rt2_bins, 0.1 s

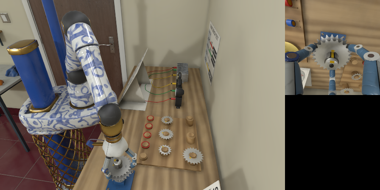R 286 -382 932, 1 0 -100, 53 85 0, 95, tips 0 -57 147, 48 27 147, -48 27 146. Base. Camera 403 -838 1553, -2 84 -55, 100 0 -3

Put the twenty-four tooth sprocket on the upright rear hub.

0 128 128 128 128 128 128 111 128 124 128 133 131 128 123 131 128 128 128 128
